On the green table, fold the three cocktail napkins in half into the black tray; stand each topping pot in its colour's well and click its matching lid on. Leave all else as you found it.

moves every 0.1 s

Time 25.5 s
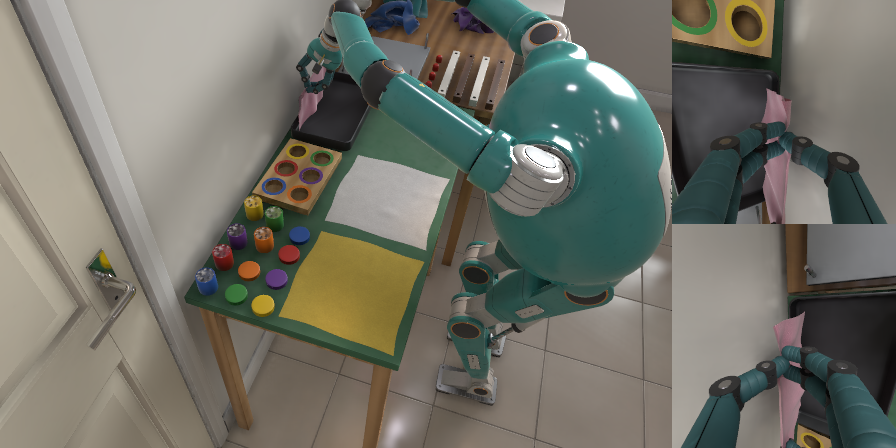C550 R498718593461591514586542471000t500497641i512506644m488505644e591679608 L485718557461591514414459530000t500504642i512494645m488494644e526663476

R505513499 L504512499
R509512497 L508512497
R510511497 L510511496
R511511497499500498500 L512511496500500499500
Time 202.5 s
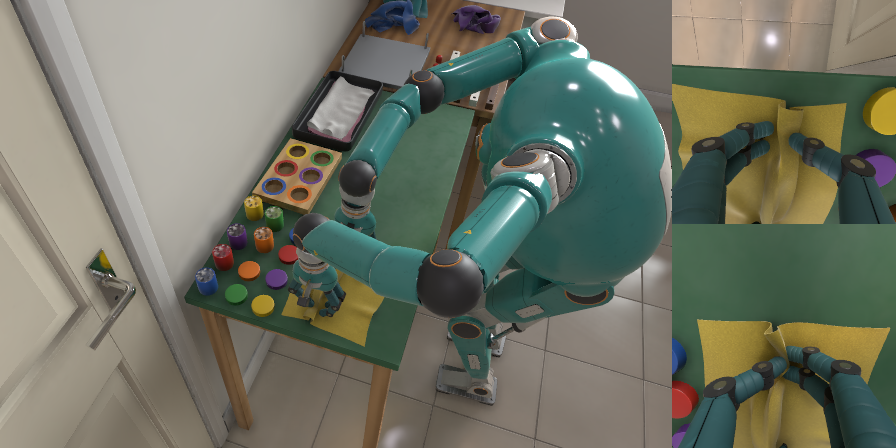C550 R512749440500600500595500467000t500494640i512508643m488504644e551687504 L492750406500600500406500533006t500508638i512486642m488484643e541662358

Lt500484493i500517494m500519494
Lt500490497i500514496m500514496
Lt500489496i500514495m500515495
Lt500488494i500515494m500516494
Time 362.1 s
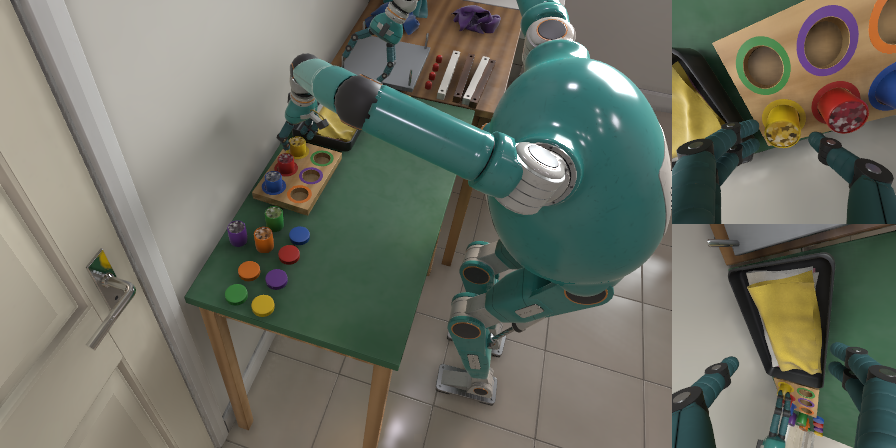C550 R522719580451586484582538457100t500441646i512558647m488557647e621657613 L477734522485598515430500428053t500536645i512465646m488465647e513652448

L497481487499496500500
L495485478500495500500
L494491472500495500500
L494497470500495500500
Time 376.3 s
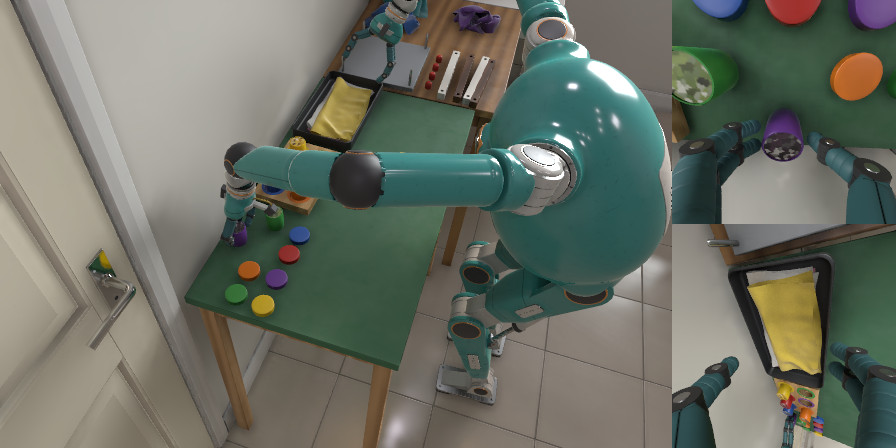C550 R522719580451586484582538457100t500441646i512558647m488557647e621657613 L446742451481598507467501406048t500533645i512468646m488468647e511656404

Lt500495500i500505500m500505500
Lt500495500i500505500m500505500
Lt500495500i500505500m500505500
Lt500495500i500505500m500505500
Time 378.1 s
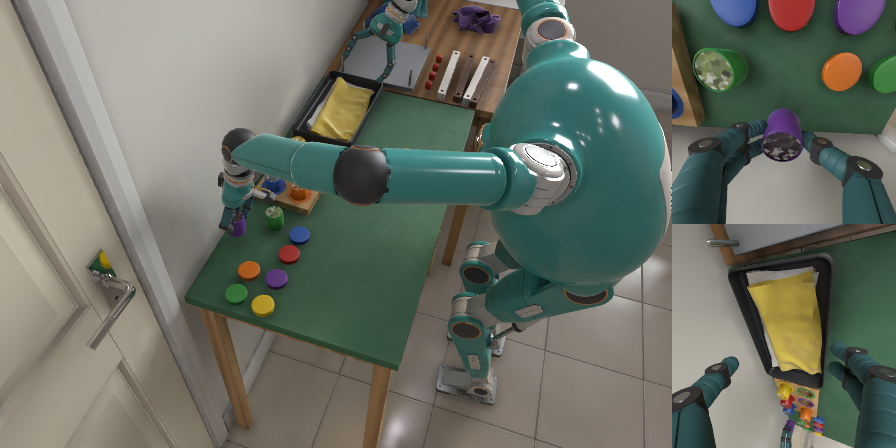C550 R522719580451586484582538457100t500441646i512558647m488557647e621657613 L446732451481598507467501406034t500526645i512475646m488475646e512652402

L508478510500503500500
L513482514500504500500
L515489517500505500500
L517496519500506500500
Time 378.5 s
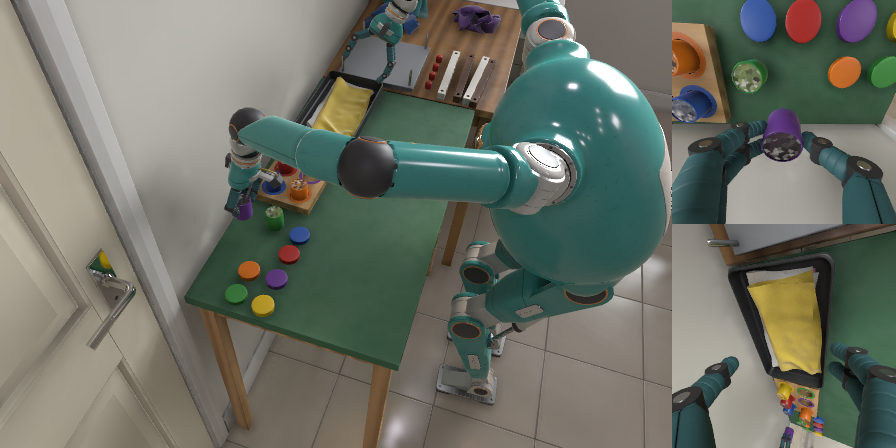C550 R522719580451586484582538457100t500441646i512558647m488557647e621657613 L451724457481598509461501408034t500526645i512475646m488475646e514647402

L519499522500506500500e500493507
L521500524500506500500e500492509
L522500527500507500500e500493510
L524500528500507500500
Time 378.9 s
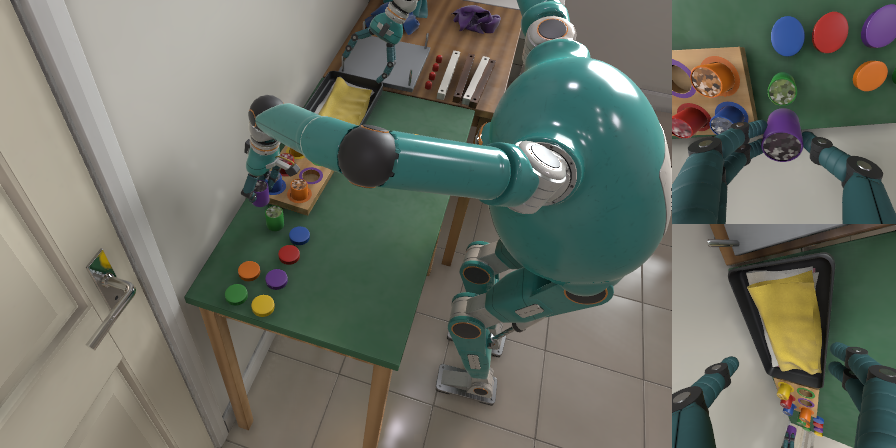C550 R522719580451586484582538457100t500441646i512558647m488557647e621657613 L460724467482598510452500412034t500526645i512475646m488475646e514644405

L525499528500507499500
L525498529500507499500
L525499529501506500500
L525500529501506500500
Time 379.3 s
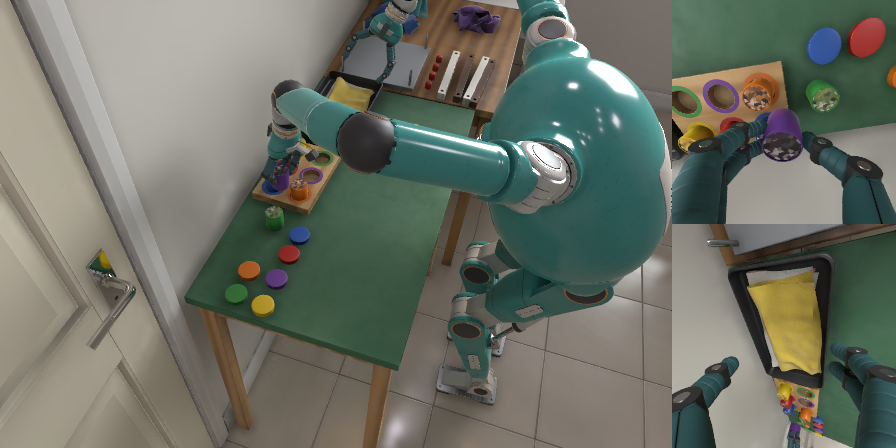C550 R522719580451586484582538457100t500441646i512558647m488557647e621657613 L472724480483598512443500418034t500526645i512475646m488475646e514642411

L523500527500507500500
L522499525500507500500
L520499522500506500500
L518500521500505500500e501495515
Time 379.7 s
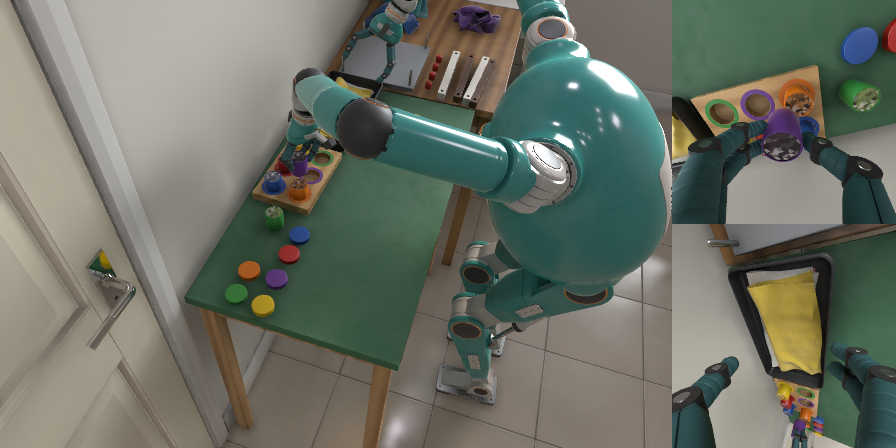C550 R522719580451586484582538457100t500441646i512558647m488557647e621657613 L481723491484598513436500423034t500526645i512475646m488475646e514641417

L517505520501505499500e500498516
L515511517501505499500
L510515510500504500500
L504517505
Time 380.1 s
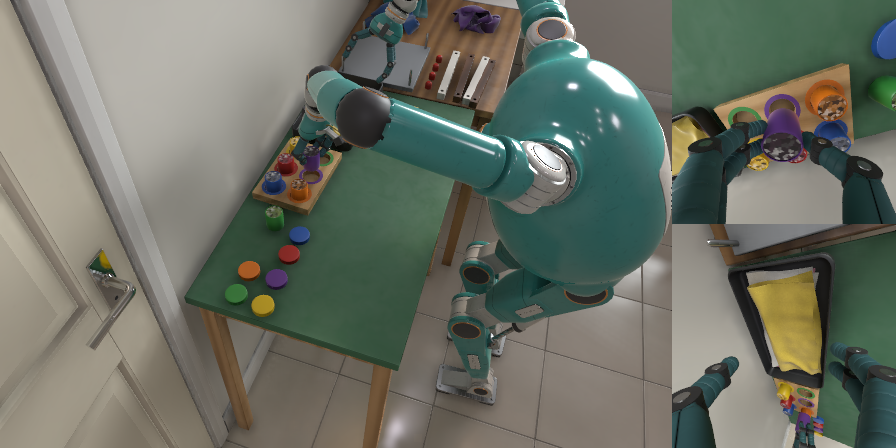C550 R522719580451586484582538457100t500441646i512558647m488557647e621657613 L488727498485598515430500428034t500526645i512475646m488475646e513641423

L501518501
L501516500
L500509500
L500503500
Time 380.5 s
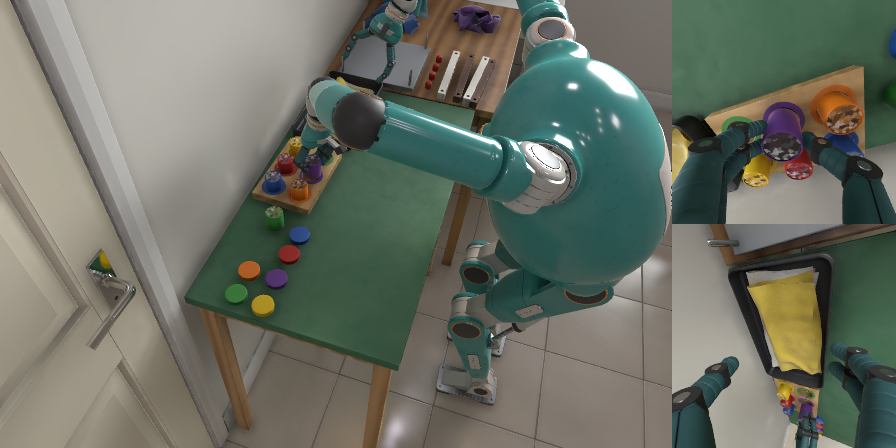C550 R522719580451586484582538457100t500441646i512558647m488557647e621657613 L488734498485598515430500428034t500526645i512475646m488475646e512644425

hold
hold
hold
L498501502
L496502503
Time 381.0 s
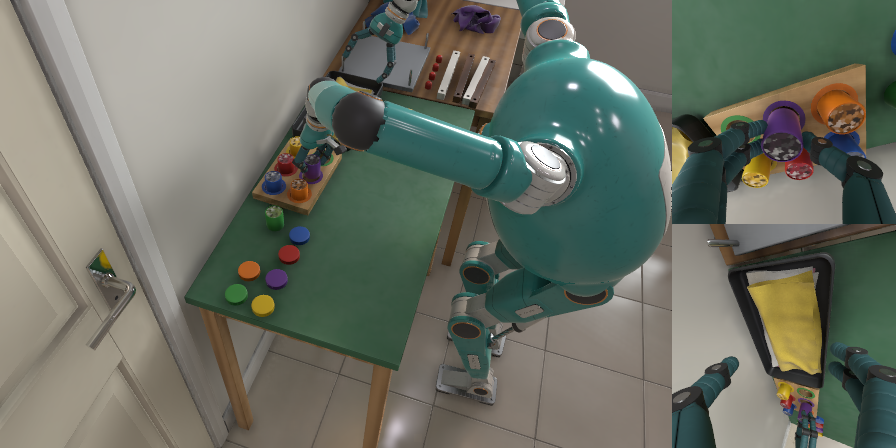C550 R522719580451586484582538457100t500441646i512558647m488557647e621657613 L487734499485598515430500428034t500526645i512475646m488475646e512644425

L497504502
L499505501
L500506500
L500506500
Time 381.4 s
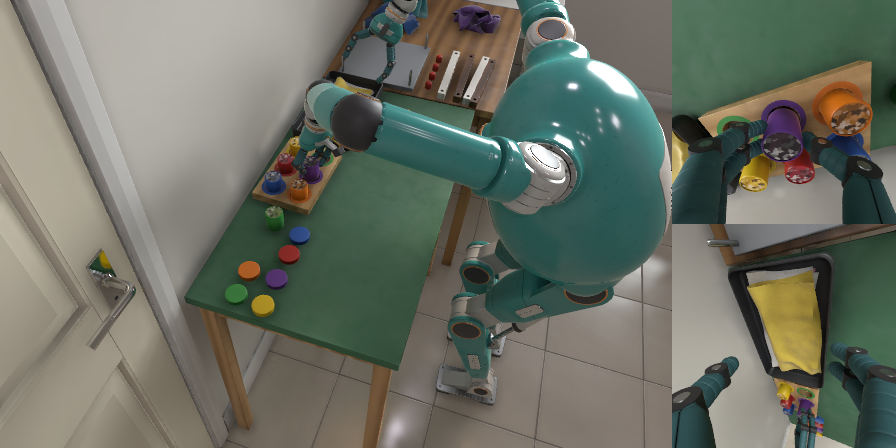C550 R522719580451586484582538457100t500441646i512558647m488557647e621657613 L487737499485598515430500428034t500526645i512475646m488475646e511646426

L500508500
L500508500
L500507500
L500504500
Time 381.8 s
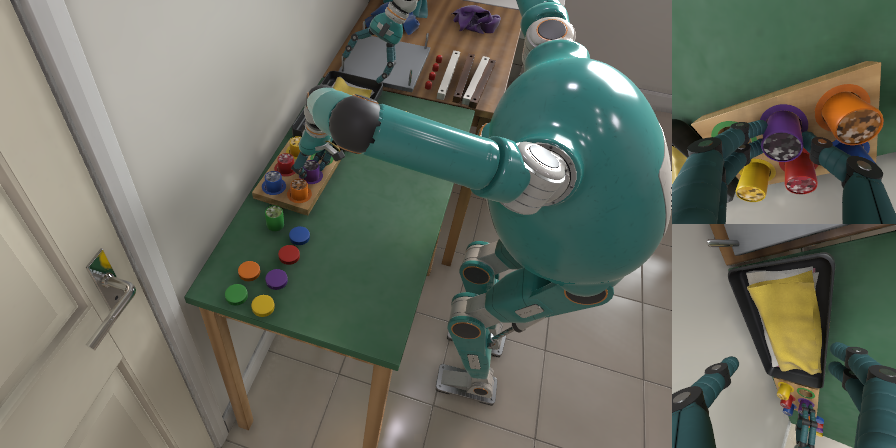C550 R522719580451586484582538457100t500441646i512558647m488557647e621657613 L487740499485598515430500428034t500526645i512475646m488475646e511647427

L500502500
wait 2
Lt500492498i500507498m500507498
L500500499t500499500i500500501m500500501
Lt500501500i500498500m500498500
L500500500t500502500i500497500m500497500
Lt500504500i500497500m500497500
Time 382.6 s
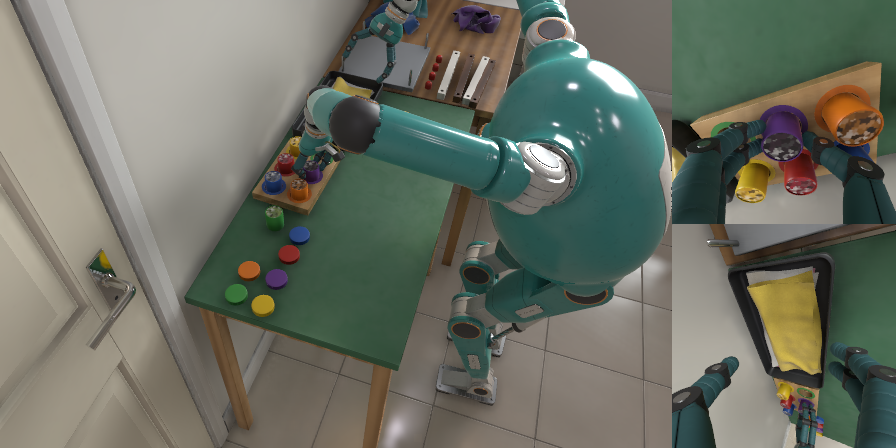C550 R522719580451586484582538457100t500441646i512558647m488557647e621657613 L487740499485598515430500428038t500528645i512472647m488473647e511647427

Lt500508500i500493500m500492500
Lm500493500
hold
hold
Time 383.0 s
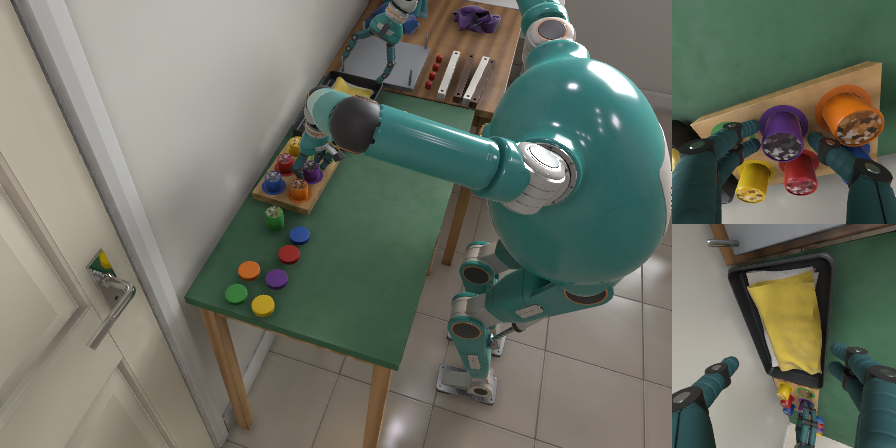C550 R522719580451586484582538457100t500441646i512558647m488557647e621657613 L487740499485598515430500428052t500535645i512466647m488466647e511647427

L500491500
L500482500
L498476497500499500500
L496476493500498500500
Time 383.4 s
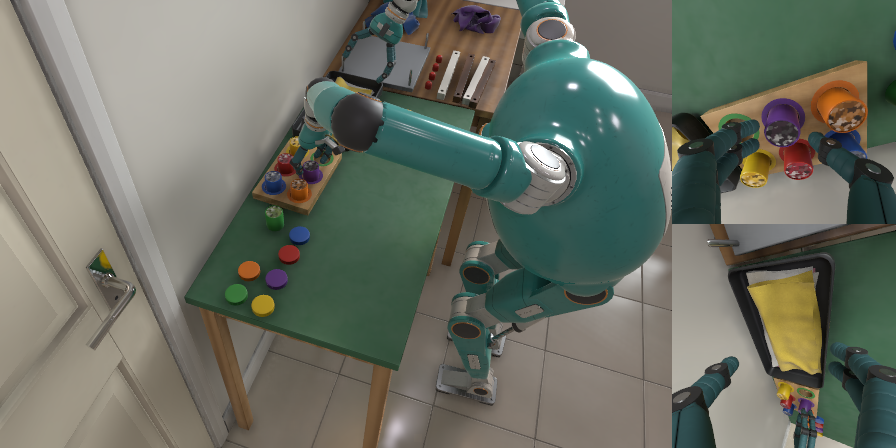C550 R522719580451586484582538457100t500441646i512558647m488557647e621657613 L486733499485598515431500428053t500535645i512466647m488465647e512644425

L491482484500495500500
L487488476500492500500
L484494469499490500500e504494480
L482498467499488500500e504495480
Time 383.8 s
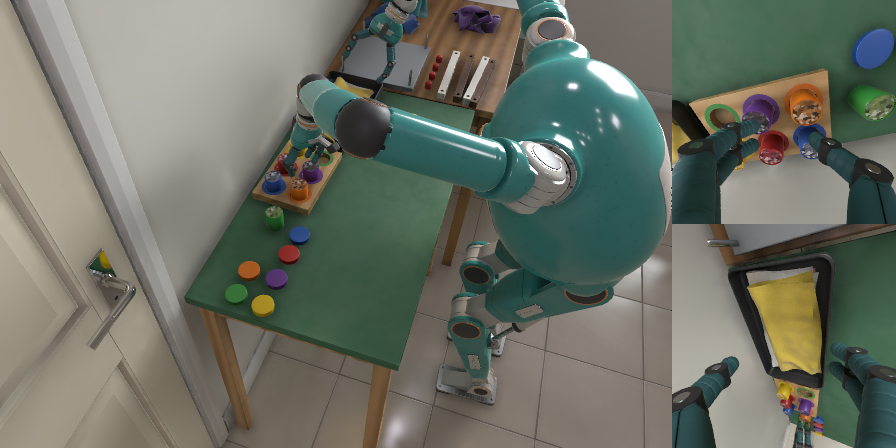C550 R522719580451586484582538457100t500441646i512558647m488557647e621657613 L481728489484598513439500421053t500535645i512466647m488465647e514641417

L481499466500487500500
L481501465500487500500
L482501467500487500500
L484500470499488500500
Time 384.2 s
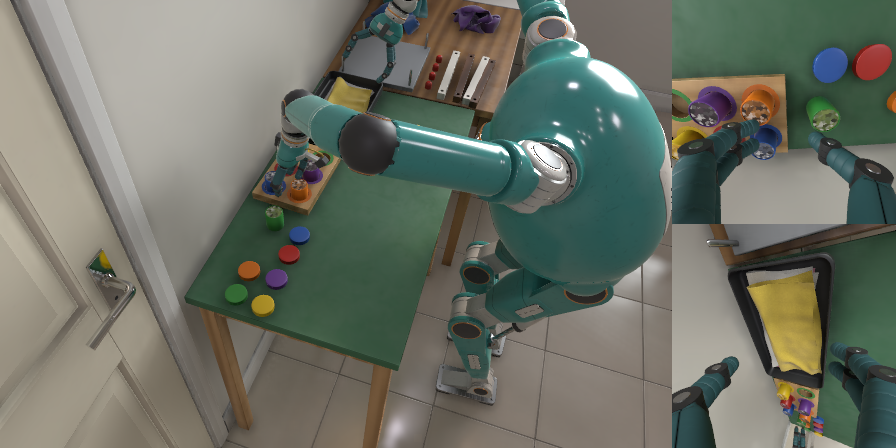C550 R522719580451586484582538457100t500441646i512558647m488557647e621657613 L473728474482598510456501410053t500535645i512466647m488465647e515642407

L486503474499491500500
L488508478500494500500
L491512483500496500500
L494514487500497500500
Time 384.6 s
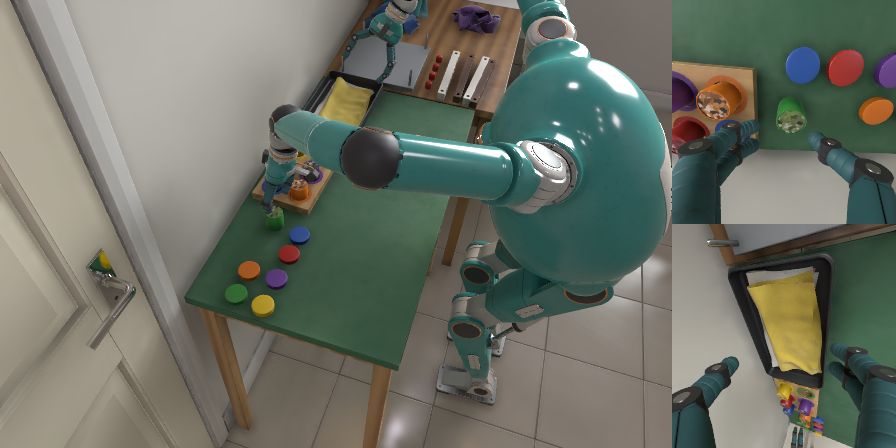C550 R522719580451586484582538457100t500441646i512558647m488557647e621657613 L468731464481598508465501406053t500535645i512466647m488465647e515644402

L496509493
hold
hold
hold
hold
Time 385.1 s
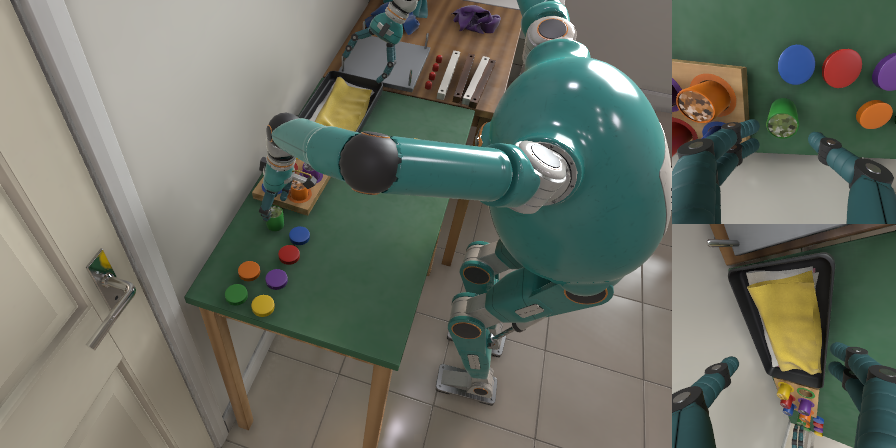C550 R522719580451586484582538457100t500441646i512558647m488557647e621657613 L467733462481598507467501406053t500535645i512466647m488465647e515645402

L500503500
L500506500
L500508500
L499508501
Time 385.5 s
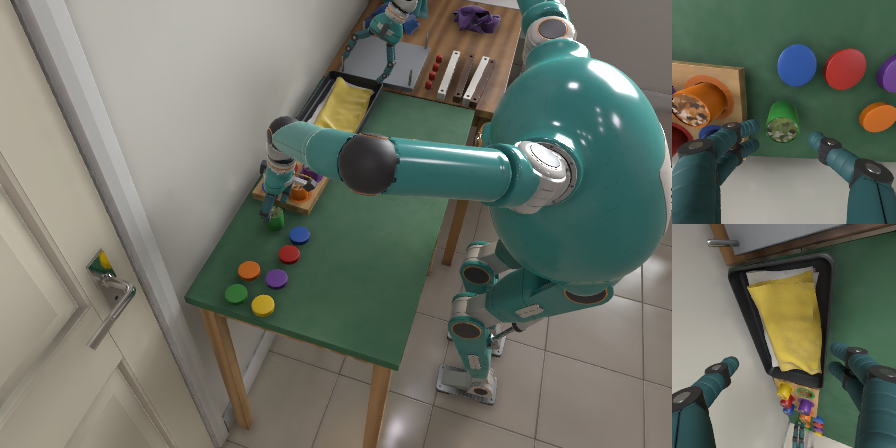C550 R522719580451586484582538457100t500441646i512558647m488557647e621657613 L467735462481598507467501406053t500535645i512466647m488465647e515646402

L499509501e498501506
L500510500
L501510500
L500509500
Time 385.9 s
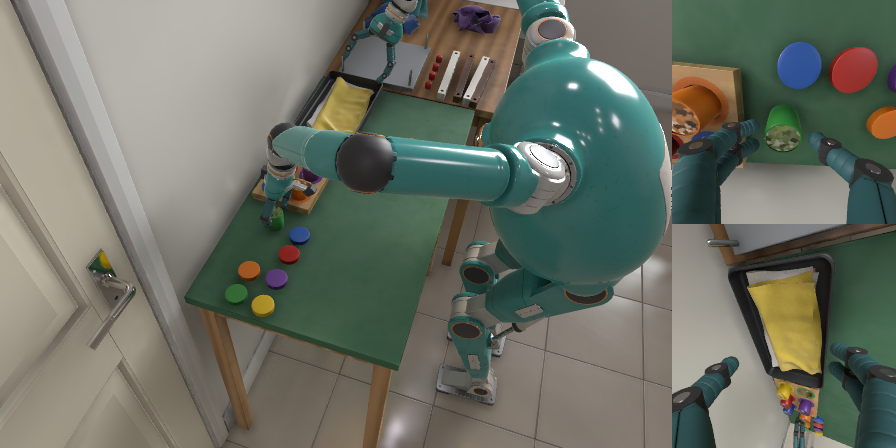C550 R522719580451586484582538457100t500441646i512558647m488557647e621657613 L467740463481598507467501406053t500535645i512466647m488465647e514647404

L500508499
L500507499
hold
hold
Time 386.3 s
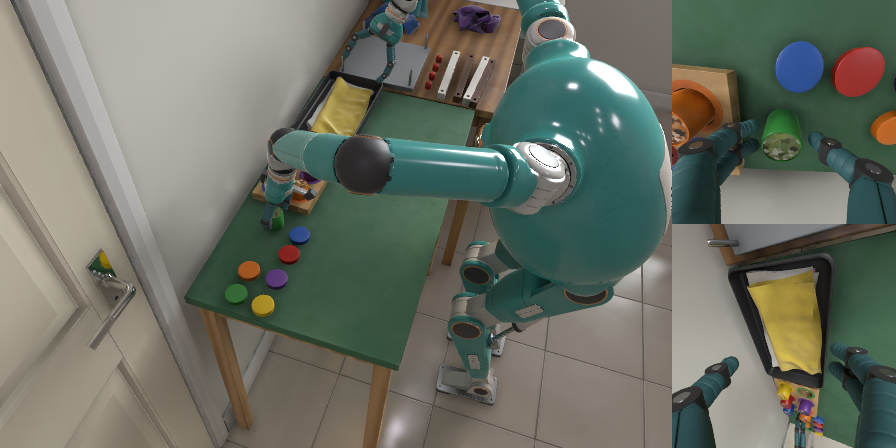C550 R522719580451586484582538457100t500441646i512558647m488557647e621657613 L466742462481598507467501406053t500535645i512466647m488465647e513648404

hold
Lt500495500i500505500m500505500
hold
Lt500495500i500505500m500505500
Lt500495500i500505500m500505500
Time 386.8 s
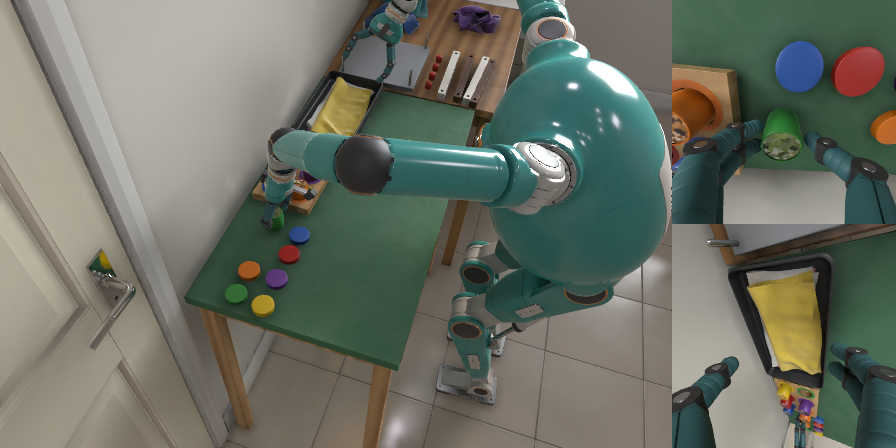C550 R522719580451586484582538457100t500441646i512558647m488557647e621657613 L466742462481598507467501406043t500530645i512470647m488470647e513648404

Lt500495500i500505500m500505500
Lt500495500i500505500m500505500
Lt500495500i500501500m500505500
Lt500497499i500502499m500502499
Lt500492497i500507498m500506498
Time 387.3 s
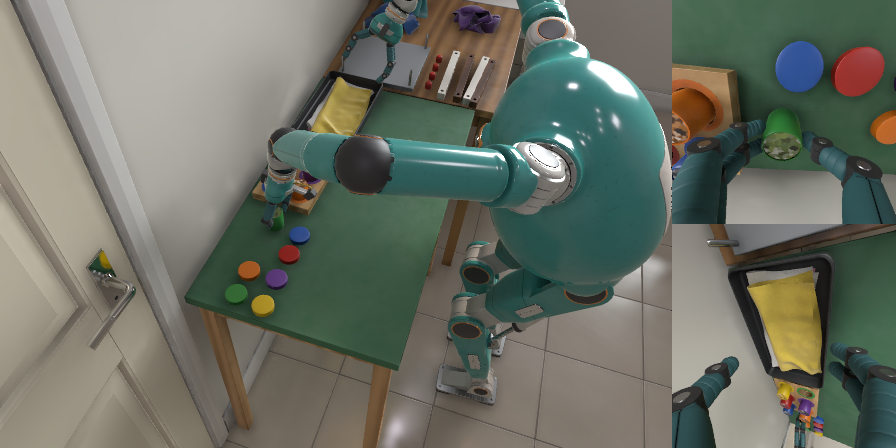C550 R522719580451586484582538457100t500441646i512558647m488557647e621657613 L466742462481598507467501406036t500527646i512473647m488474647e513648404

Lt500486495i500512497m500511497
Lt500484495i500514497m500513497
hold
Lt500484495
hold
Li500513496
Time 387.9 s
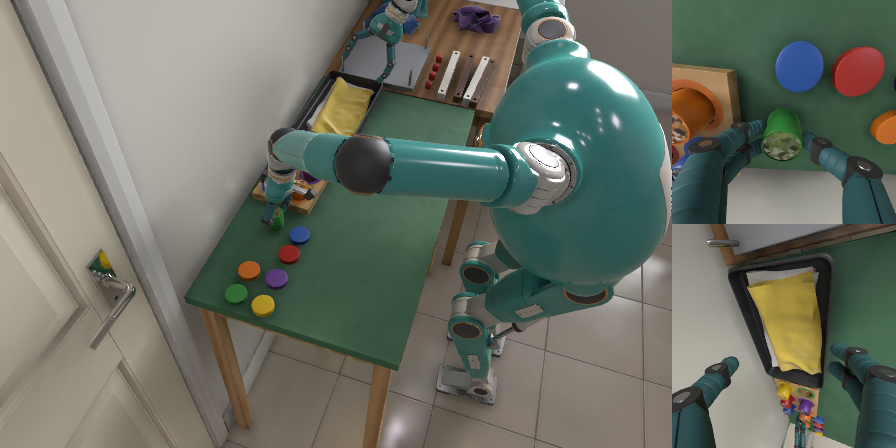C550 R522719580451586484582538457100t500441646i512558647m488557647e621657613 L466742462481598507467501406034t500525645i512474647m488475647e513648404

hold
hold
L500493501
L500485501
L500480500
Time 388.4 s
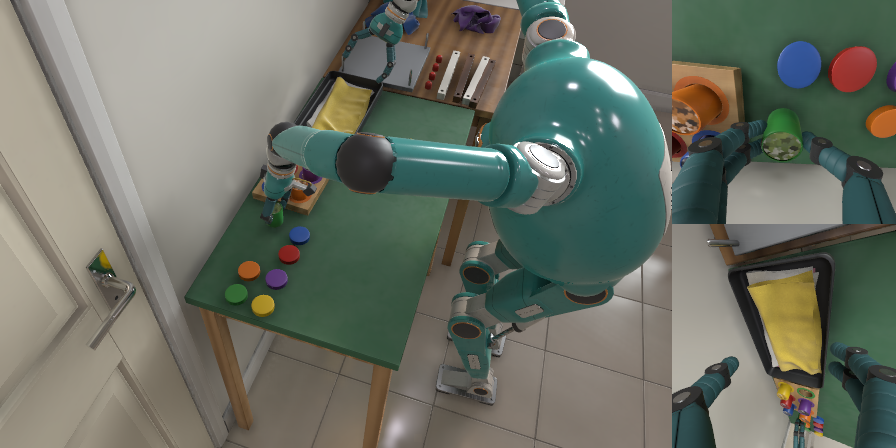C550 R522719580451586484582538457100t500441646i512558647m488557647e621657613 L466738463481598507467501406034t500525645i512474647m488475647e514647403

L500479500
L501475503500501500500
L503474507499502500500
L507479513499504500500
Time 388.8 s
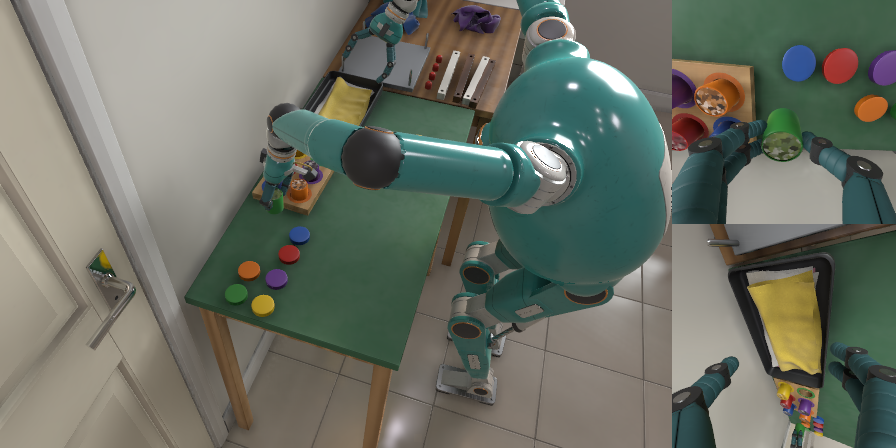C550 R522719580451586484582538457100t500441646i512558647m488557647e621657613 L468727465481598507465500406034t500525645i512474647m488475647e516643402

L509485519500505500500
L511491523500505500500
L513497525500506500500
L515500528500507500500e497496520
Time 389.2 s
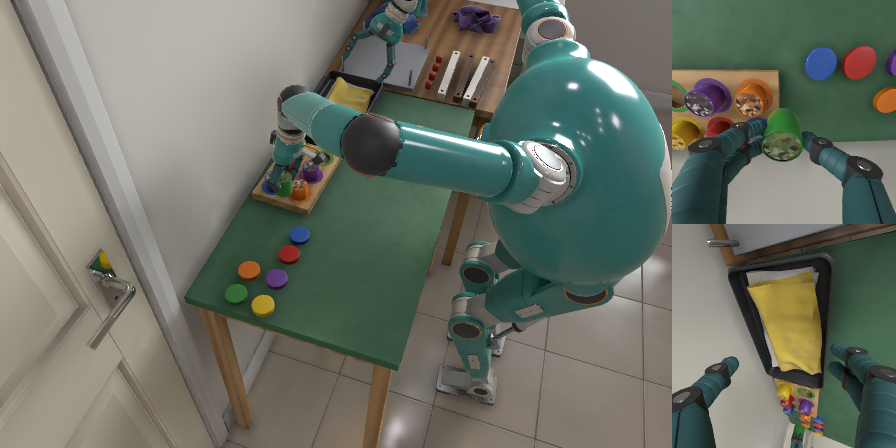C550 R522719580451586484582538457100t500441646i512558647m488557647e621657613 L473724475481598509456500410034t500525645i512474647m488475647e516641407

L516500531500508500500e498494523
L517499534501508500500e498496523
L517499535501507500500
L518499535500507499500
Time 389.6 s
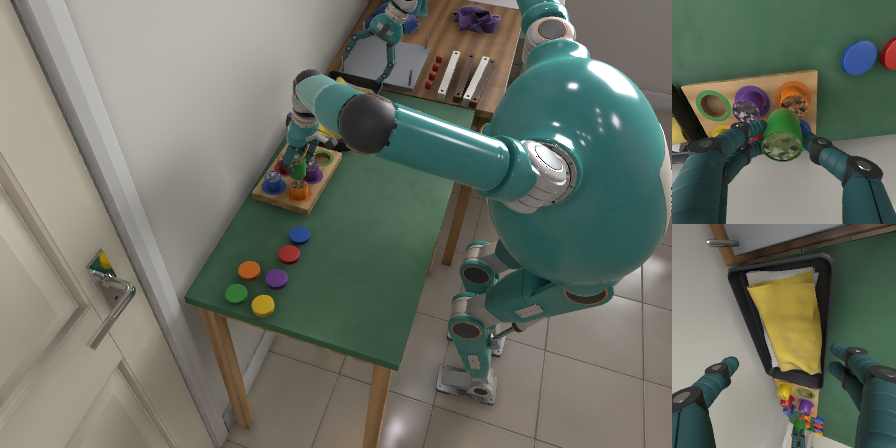C550 R522719580451586484582538457100t500441646i512558647m488557647e621657613 L480724490483598511447500416034t500525645i512474647m488475647e515639417

L518499535500508499500
L517500533501507500500
L516500532501507500500
L515500529500507500500
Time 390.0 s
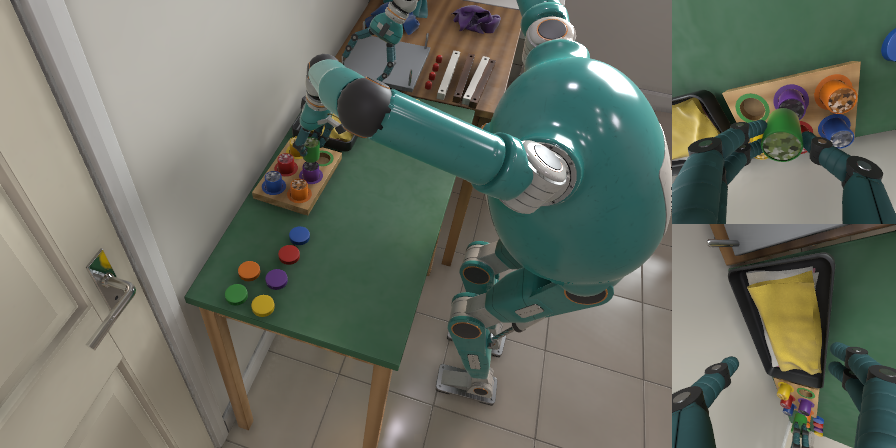C550 R522719580451586484582538457100t500441646i512558647m488557647e621657613 L488724504485598513437501422034t500525645i512474647m488475647e514640428

L514501527500506500500
L513505524501506500500
L512509522501505500500
L507514515500504500500
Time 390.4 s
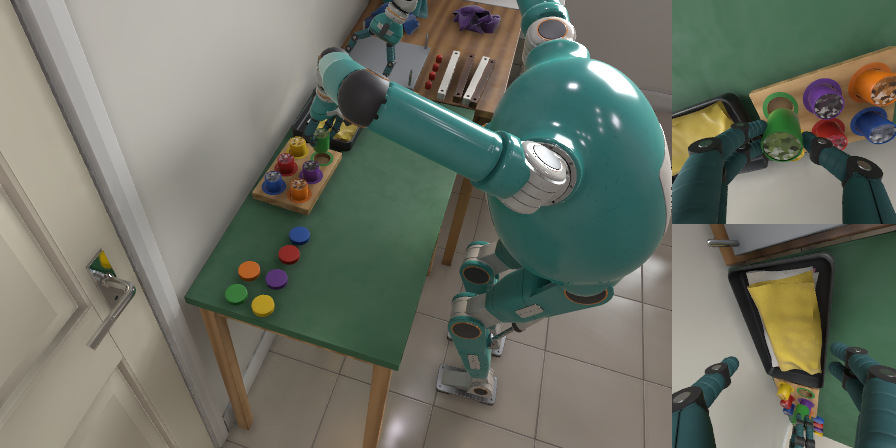C550 R522719580451586484582538457100t500441646i512558647m488557647e621657613 L493727514485598515431501427034t500525645i512474647m488475647e514642437

L503518507
L501518502
L501516500
L500510500
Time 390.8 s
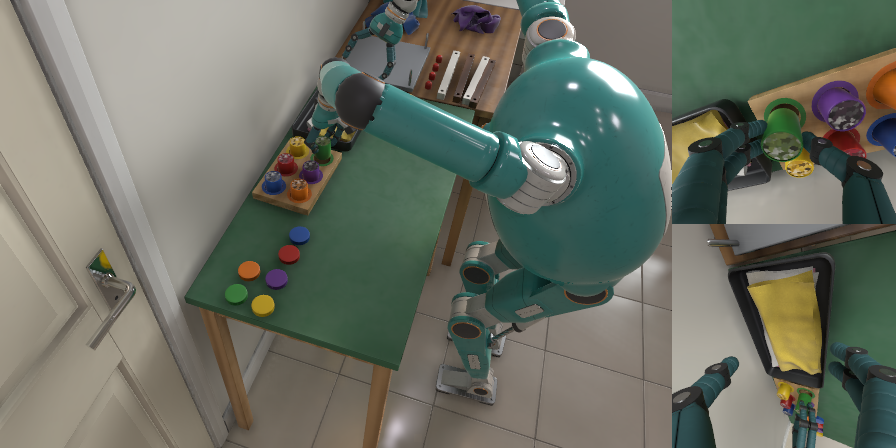C550 R522719580451586484582538457100t500441646i512558647m488557647e621657613 L494734515486598514430500428034t500525645i512474647m488475647e513646440

L500503500
hold
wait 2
L499501500
L498502499
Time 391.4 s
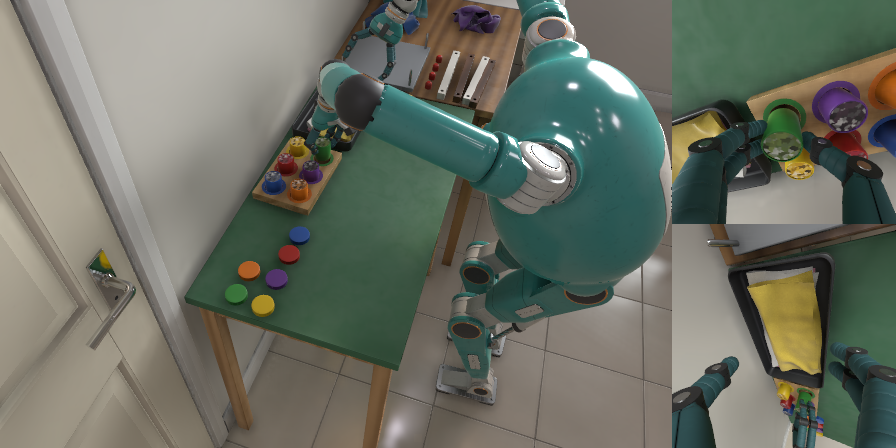C550 R522719580451586484582538457100t500441646i512558647m488557647e621657613 L494735515486598515430500428034t500525645i512474647m488475647e513646440

L499504499
L499505500
L500506500
L500506500
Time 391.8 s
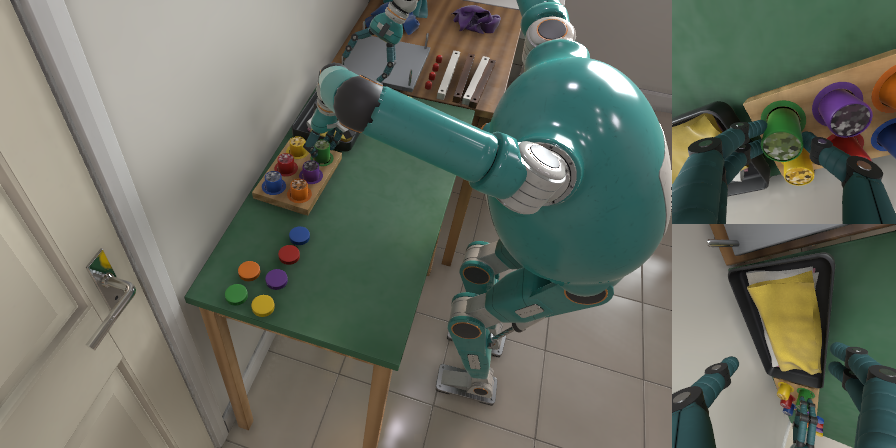C550 R522719580451586484582538457100t500441646i512558647m488557647e621657613 L493737515486598515430501428034t500525645i512474647m488475647e513647441

L501507500
L500507500
L500506500
L500505500
